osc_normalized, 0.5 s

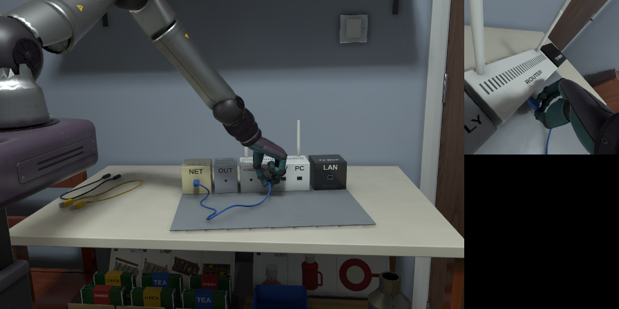R 597 -314 46, 6 3 -100, 51 -86 0, 4, tips 15 35 123, 24 59 126, 6 49 124, -10 40 62, -21 40 55. Base. Camera -513 -498 386, 94 24 -23, 24 -97 -3

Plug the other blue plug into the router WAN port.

[0.064, 0.010, 0.018, 0.031, -0.013, 0.004, 1.00, 0.008, 0.060, -0.038, -0.012, -0.040, -0.013, -0.007, -0.034, -0.018, 0.001, 0.005, -0.020, -0.007, 0.008, -0.011, -0.001, -0.001, -0.003]
